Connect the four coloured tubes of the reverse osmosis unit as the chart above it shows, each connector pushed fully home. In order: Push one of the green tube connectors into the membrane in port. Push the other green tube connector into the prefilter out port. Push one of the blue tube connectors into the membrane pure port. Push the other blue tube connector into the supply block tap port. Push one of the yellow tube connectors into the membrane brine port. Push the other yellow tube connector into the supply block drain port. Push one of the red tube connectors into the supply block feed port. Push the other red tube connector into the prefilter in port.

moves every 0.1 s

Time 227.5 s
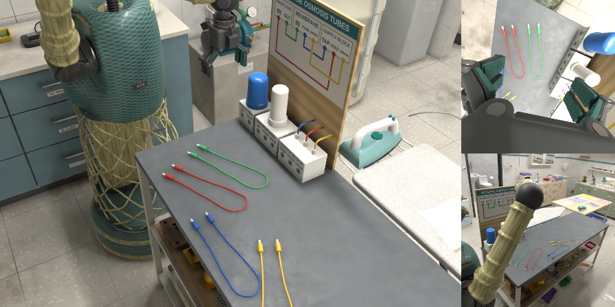C541 R498679555500600500581500558112e380599561

hold
R499500500
R499500499 B500500502
R498499498500501500500 B500500505
R498500498 B500500508
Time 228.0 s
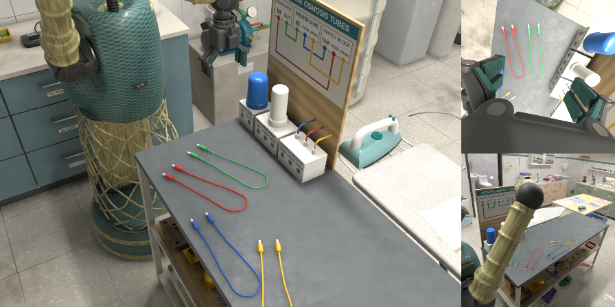C541 R498679555500600500581500558112e380599561

R497500497 B500500510
R495500495500501500500 B500500512
R493499493500502500500 B500500514
R491500491500503500500 B500500516
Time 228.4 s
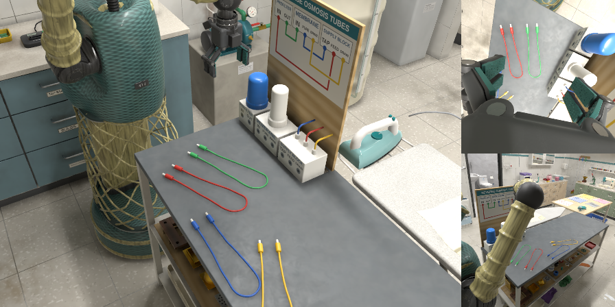C541 R500679557500600500580500559112e382599560

R489500490500503500500 B500500518
R488500488500503500500 B500500519
R487500487500503500500 B500500520
R486500486500503500500e487500493 B500500522
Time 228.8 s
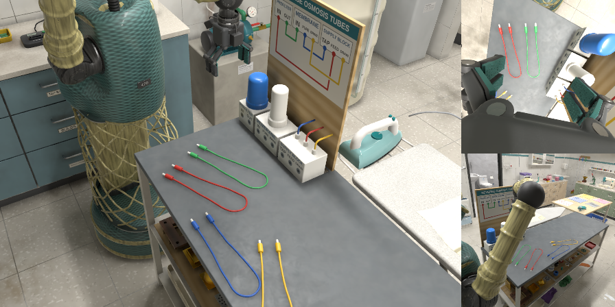C541 R501679559501600500580500560112e383598559

R485500485500504501500e486500493 B500500523
R484500484500504501500e486500495 B500500523
R483499483499504500500e484500495 B500500523
R483499482499505500500 B500500524
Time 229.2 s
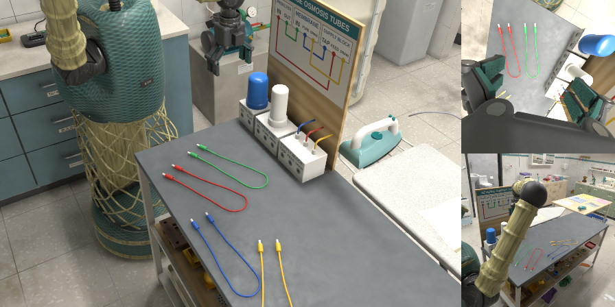C541 R502679559500600500579500561112e384598556

R482500482500505500500 B500500524
R483500482500505500500 B500500523
R483500482500505500500 B500500523
R483499483500504501500 B500500522
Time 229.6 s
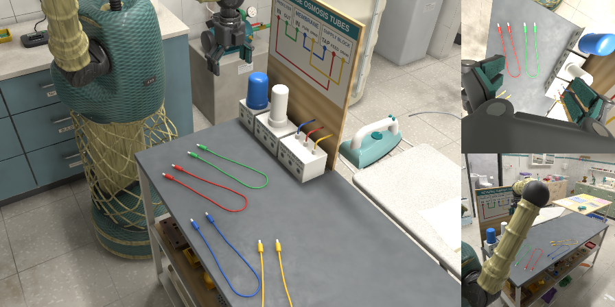C541 R502679560501600500579500561112e384598554

R483500483500504501500e484501492 B500500521
R484500483500504500500e483501492 B500500519
R484500483500504500500e484501494 B500500518
R485499485499504500500e485500495 B500500516
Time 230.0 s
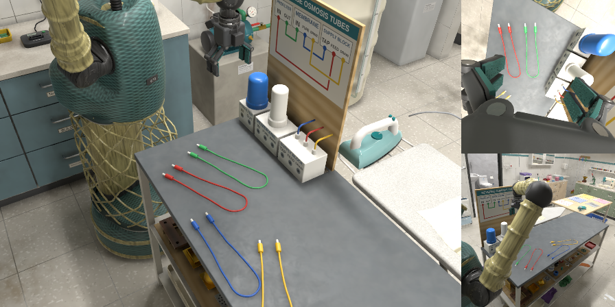C541 R502679559500600500579500561112e384598550

R487499487499504500500 B500500514
R488500488500503501500 B500500512
R489500489500503501500 B500500510
R491500491 B500500508
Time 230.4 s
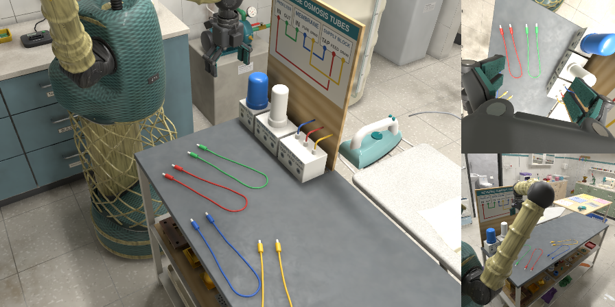C541 R500679557500600500580500560112e383598548

R492499493500502500500 B500500506
R494499494
R495500495500501500500
R496500496500501500500
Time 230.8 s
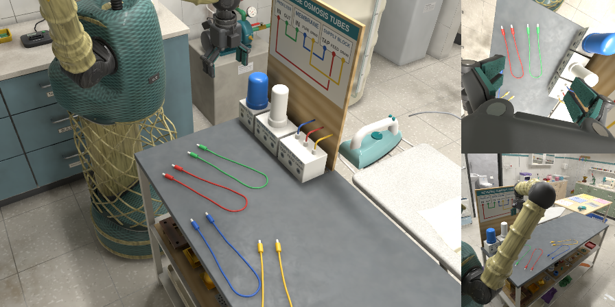C541 R499679556500600500581500559112e381598548

R497500498
R498500499
hold
hold
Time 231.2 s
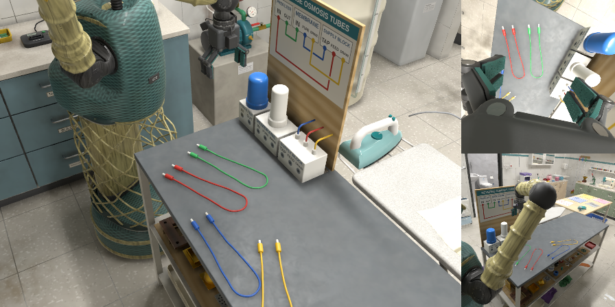C541 R498679555500600500581500558112e380598547

hold
R499502501500497500460
R498504501500493500460
R497508500500489500460
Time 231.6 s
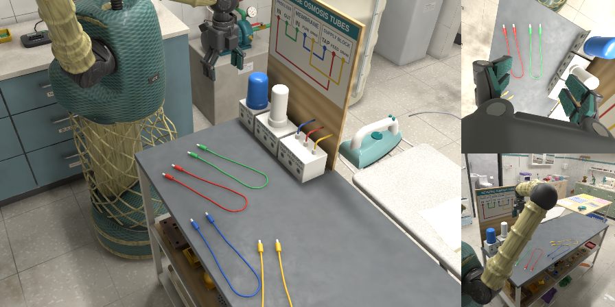C541 R497680555500600500577500564083e380599546

R496512500500484500460
R494515501500478500467
R492518502500472500500e495517474
R490522502500466500500e495522468
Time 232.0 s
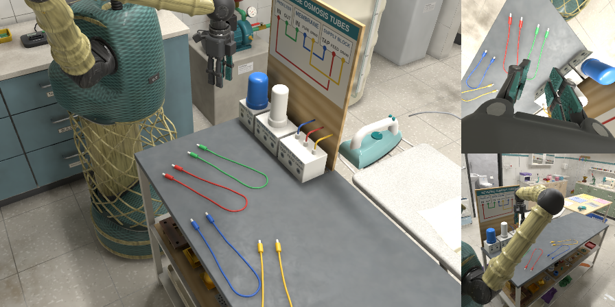C541 R494687556500600500549500587040e379604538

R489527501500462500500e496524466
R489529501501459500500e496526467
R488529502501457500500e497528467
R488530502500456500500e498529468
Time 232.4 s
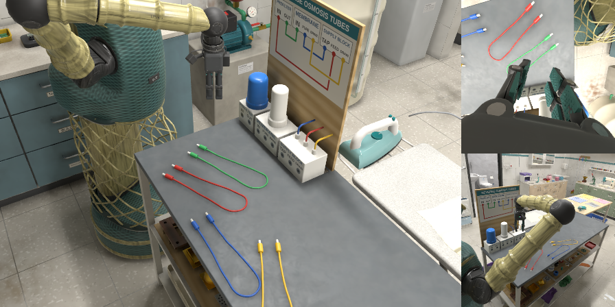C541 R489700556500600500488500599040e377615524

R489530502500456500500e499529470
R489531502500456500500e500530472
R489531502500455500500e500530474
R489531502501455500500e501529476
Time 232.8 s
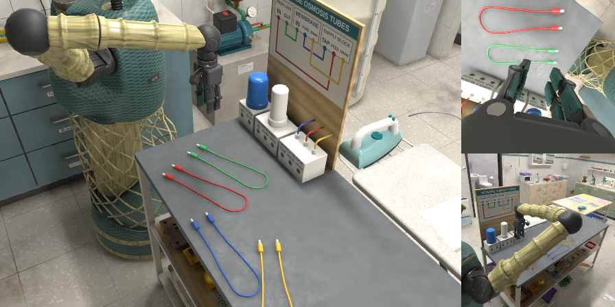C541 R484713557500600500428500570040e377628511

R490530502501456500500e501529478
R491531502500456500500e502529479
R491531502500456500500e502528481
R492531502500456500500e502527483
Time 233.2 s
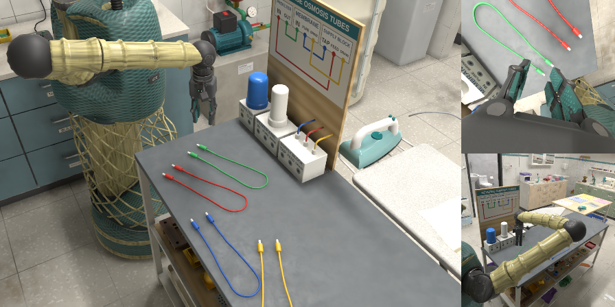C541 R481725557500600500402500519040e377640502

R492532502500456500500e503527484
R493531502500457500500e504527485
R493531502501458500500
R493532501501463500500
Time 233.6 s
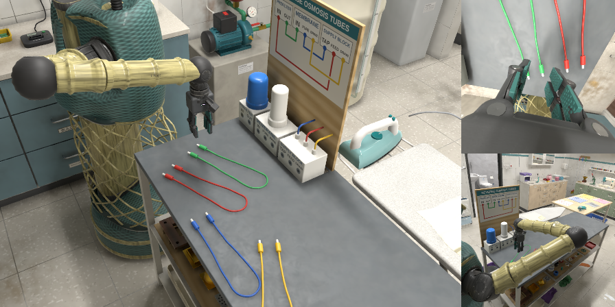C541 R477741558500600500414500449040e379651496

R494531501500468500500
R495527501500475500500e504518492
R496523501500480500500e503517492
R497519501500486500500
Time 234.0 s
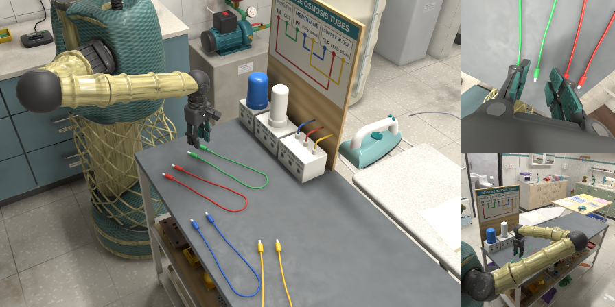C541 R475751558499600500435500424040e381659492

R498516501500491499500
R499512501500495499500
R499507500
R499503500
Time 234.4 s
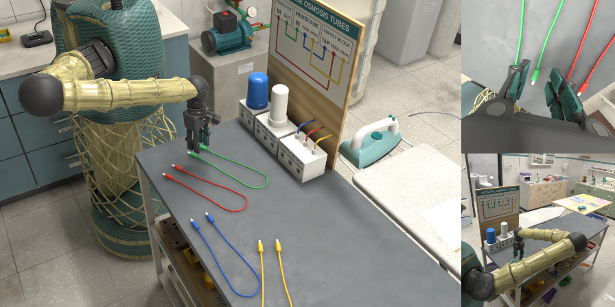C541 R475757558500600500443500418040e382662491

R500501501
hold
hold
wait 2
R500504500500500500490
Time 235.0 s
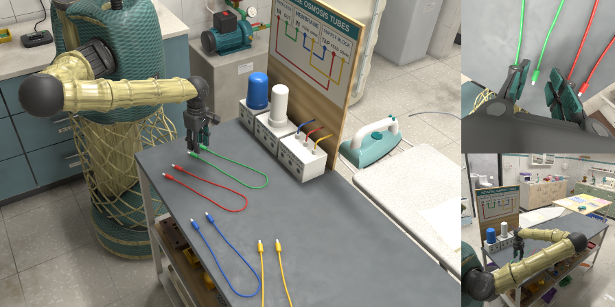C541 R475757558500600500443500418040e382662491

R500510500
R500516500500499501500
R499520500e507510497
R500522500500499500500e506512496
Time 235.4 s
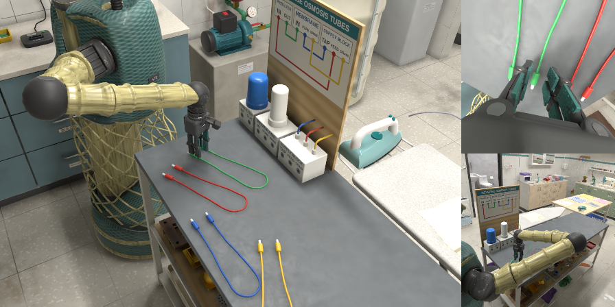C541 R475763558499600500443500418030e384665491

R500521501e506510497
R500516501e505507498
R500511501
hold
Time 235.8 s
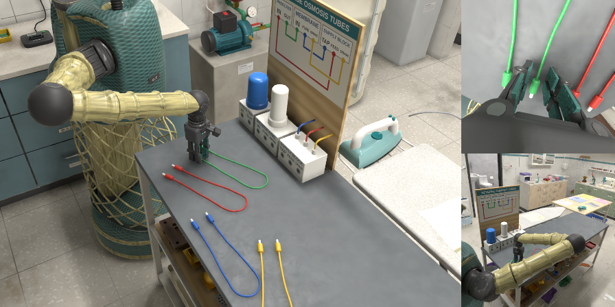C541 R475770558500600500444500417030e387668490

hold
R500500500
R500500500500500500470
hold
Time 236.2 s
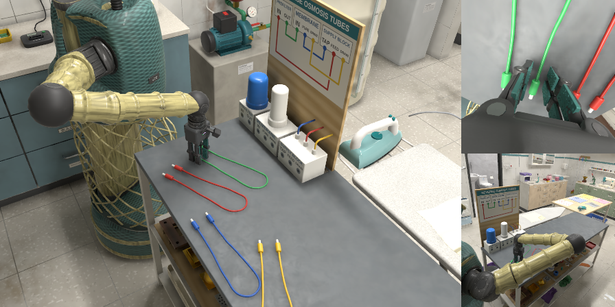C541 R474771558500600500444500417029e387668490

hold
hold
hold
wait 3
R500496501500501500500
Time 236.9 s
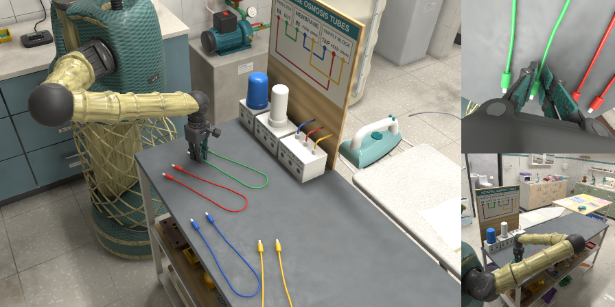C541 R474771558500600500444500417014e387668490

R501491501500503500500
R503486502500507500500
R504482503500512500500
R507477504500519500500e500487505
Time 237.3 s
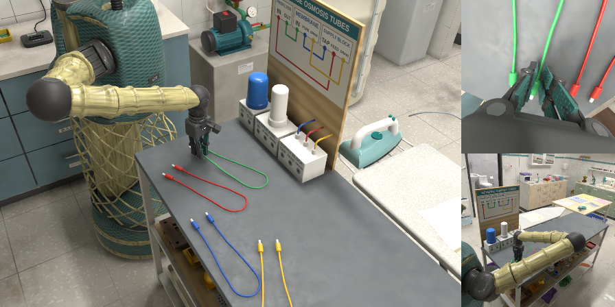C541 R476764559500600500433500426014e386665491

R510473505500524500500e503485507
R514471507500530501500e509480510
R519470509500536501500e514476513
R523474513499541500500e520474516
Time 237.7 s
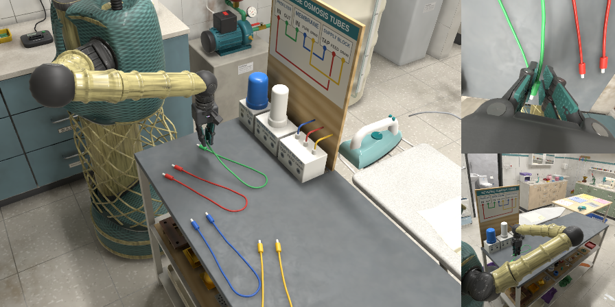C541 R483752562500600500406500467014e389656495

R527479514499544500500e525474518
R530486516500546500500e530475521
R533493517500546500500e535477523
R533502517500544500500e537481524
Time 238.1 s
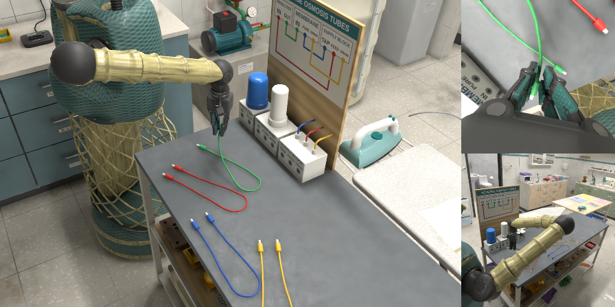C541 R496747569499600500406499534014e403645504

R532509517500541499500e537486523
R530515516499536499500e537491521
R528519515500531499500
R524520513500524499500
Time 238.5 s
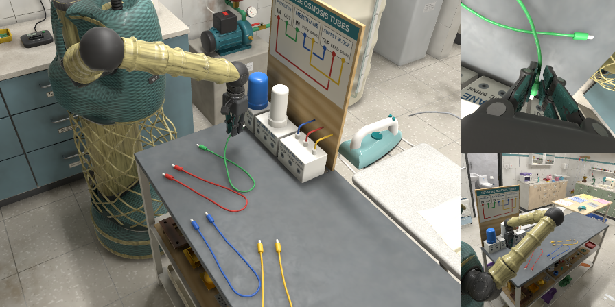C541 R508754576500600500435500576014e419641514

R520519511500519499500
R515518508500513500500
R511516506500508500500
R508511505e511506503
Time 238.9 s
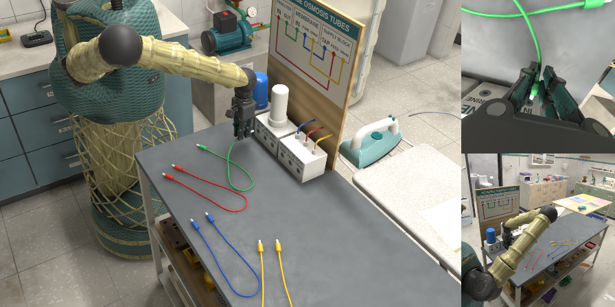C541 R515761579500600500449500586014e430642520

R505506503
R503503502
R501501501
hold
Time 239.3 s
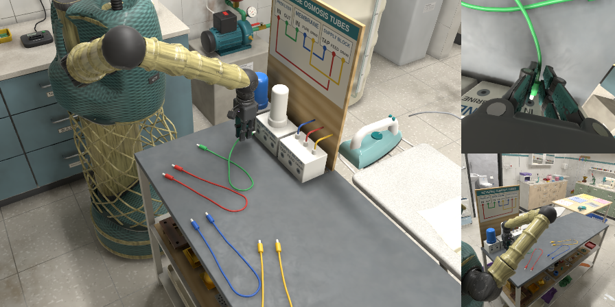C541 R516763580500600500449500586014e432643521

hold
R503500502
R506501503
R506501504
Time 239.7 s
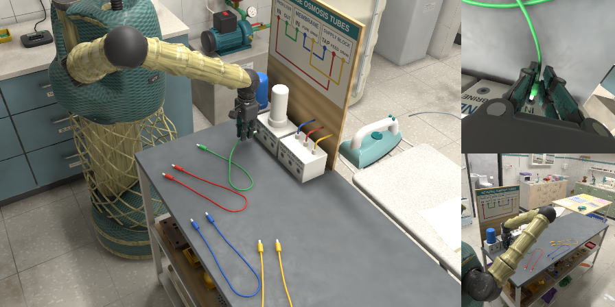C541 R517763581500600500449500586014e433643521

R505500503
R504500503
R504500503
R506500503
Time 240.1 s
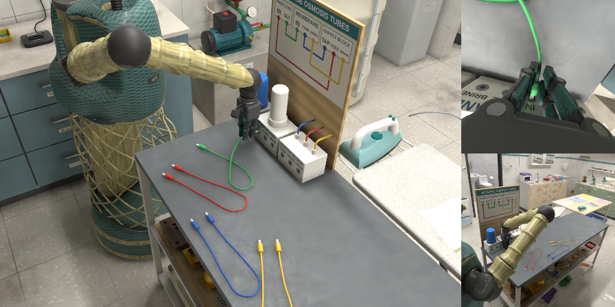C541 R519763582500600500449500586014e435643523

R507499504
R509500506
R509500506
R508500505e505503501
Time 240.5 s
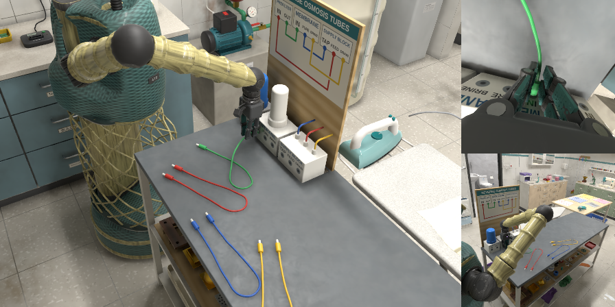C541 R521763583499600500449500586014e437644524

R508500505e504504500
hold
hold
R501500501
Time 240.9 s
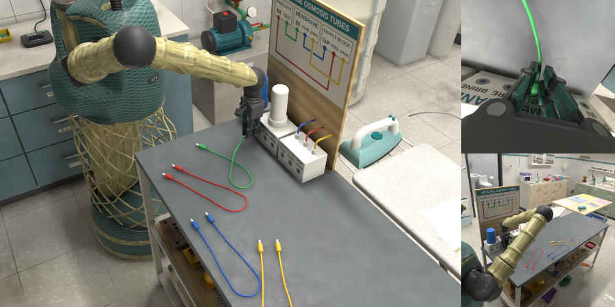C541 R522763583499600500449500586014e438645524

R499500499
R498499499
hold
hold
R499499500500500500520
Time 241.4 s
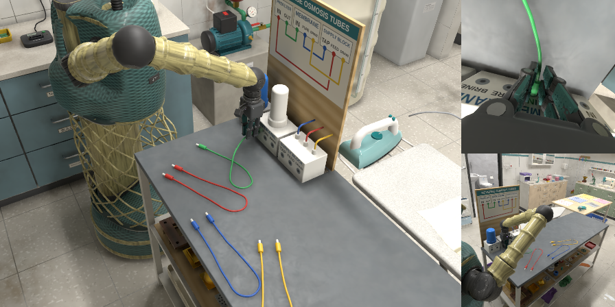C541 R522763583500600500449500586014e438644524

hold
hold
hold
R500498500500500500506
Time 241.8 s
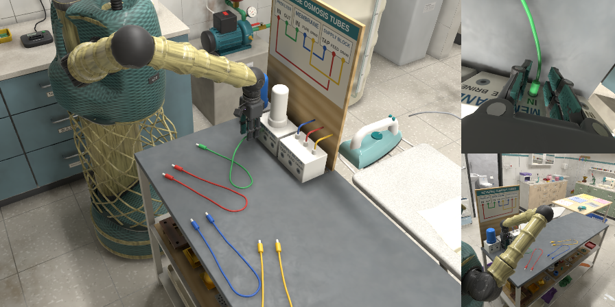C541 R522763583500600500449500586034e437644524

R499494500
R497489499500498500500
R496484499500493500500
R494482498500488500500e487498491
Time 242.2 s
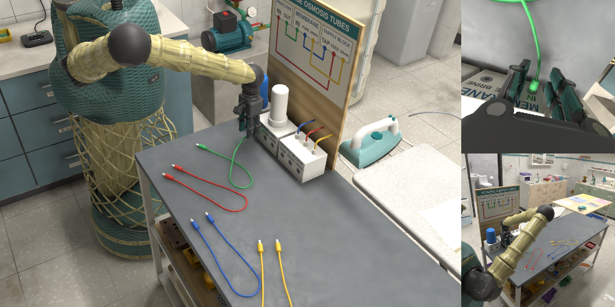C541 R521759583500600500445500583040e435642523

R490481496500482500500e483501487
R486481495500477500500e479501485
R482480494500471500500e476502483
R478482493500465500500e474506480
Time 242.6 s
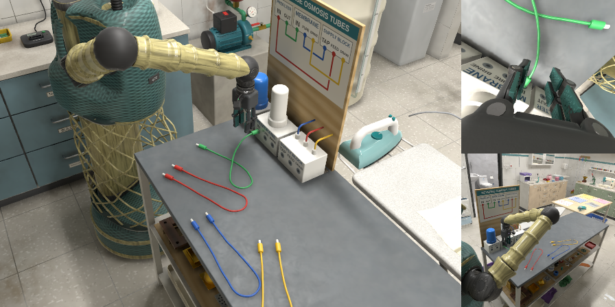C541 R515750580500600500420500560040e426643517

R475487492500460501500e473510478
R472494491500458501500e474514478
R470499491500456501500e473516477
R469503491500456500500e473517478
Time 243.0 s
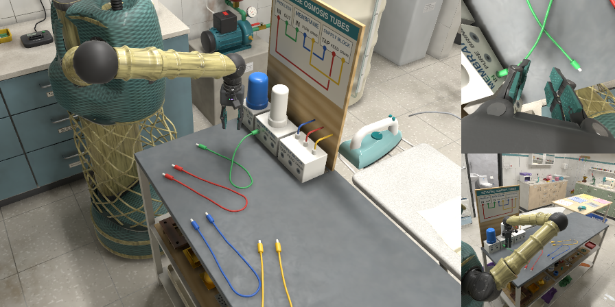C541 R503747577500600500400500502040e414648507

R470506491500457500500e474518479
R471510492500459501500e477519481
R473512493500462501500e480519484
R477512494500467501500e482517486
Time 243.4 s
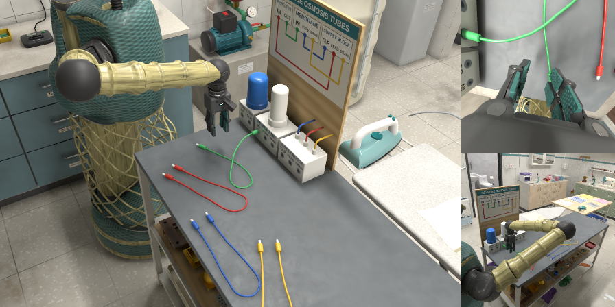C541 R490750573500600500418500443040e403656499

R480512494500473501500
R485511495500479500500
R488509497500484500500
R492507498500489500500
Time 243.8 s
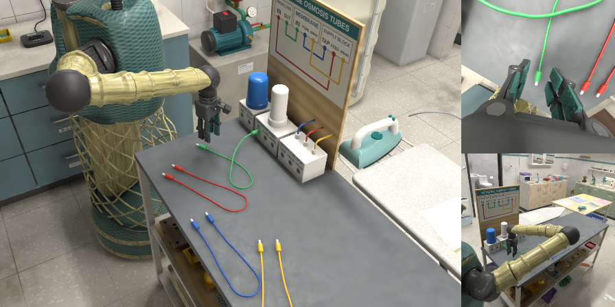C541 R483755571500600500441500419040e398661495

R494505499500494501500
R497503500
hold
R500500501500500500500
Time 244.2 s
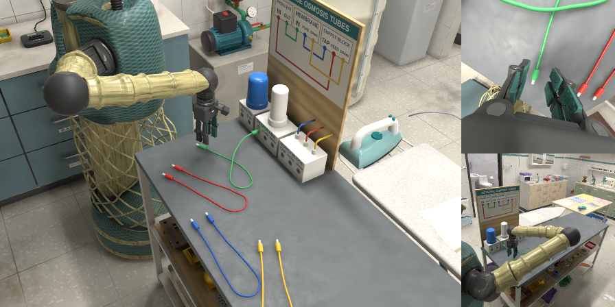C541 R482757570500600500446500416040e397662494

hold
R500500500
R500503500500500500490
R500507500500499500500
R501513501e504509497
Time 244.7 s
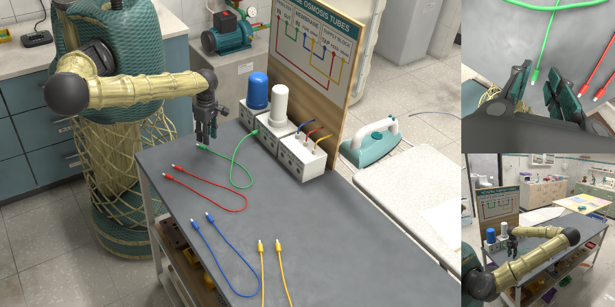C541 R481758570500600500446500416030e397663494

R501518501500499500500
R501522500500499500500
R500522500
R500519501500499500500
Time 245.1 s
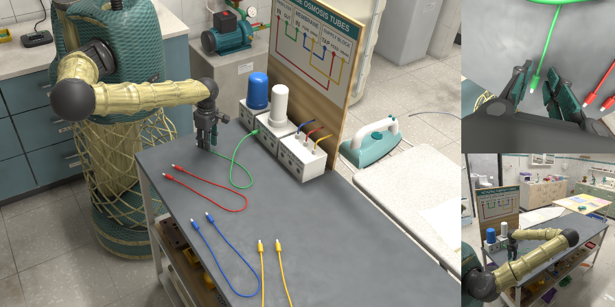C541 R482767570499600500447500415030e400667493

R500514501e504509497
R500508500
R500503500
R500500500
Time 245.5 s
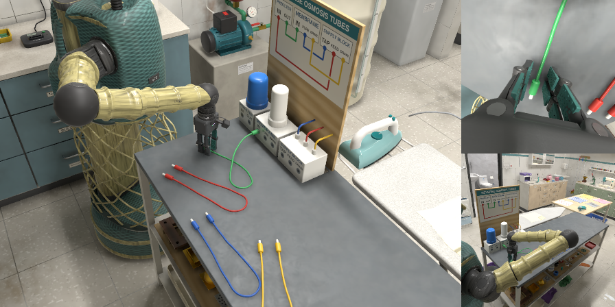C541 R482771570500600500448500415030e402669493

R500500501500500500470
R500500500
hold
hold
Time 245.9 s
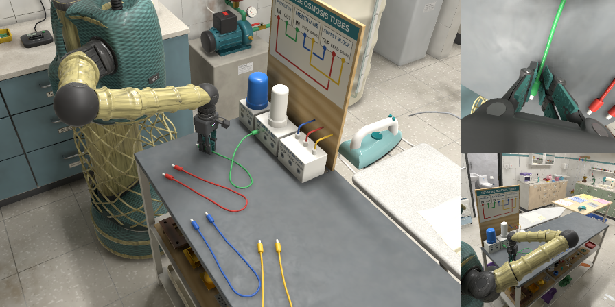C541 R482771570499600500448500415014e402669493

hold
hold
R500496501500501500500
R501491501500503500500
R502487501499508500500
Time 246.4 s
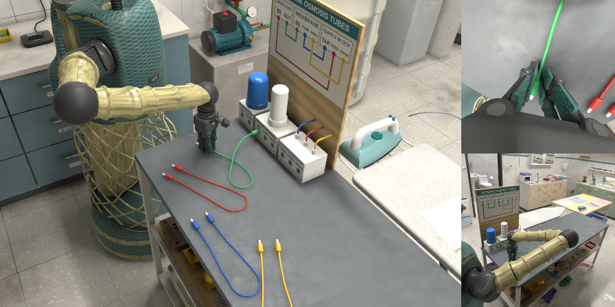C541 R482770570500600500447500415014e401668493

R502484502499513500500
R503480504499519501500e502486506
R505476505498524502500e505484508
R508473508498530502500e509479512
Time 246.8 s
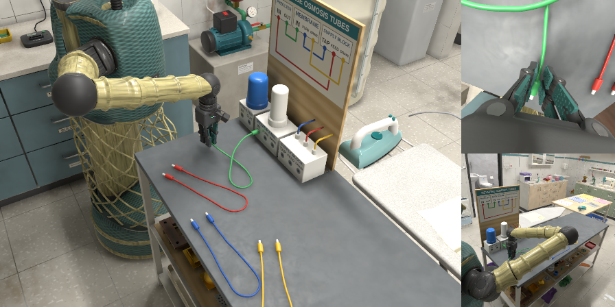C541 R483761571498600499426498433014e402662495

R511473510499535503500e511476515
R513476512499540503500e515475517
R515480515499544504500e519476519
R518486517499546504500e523479520
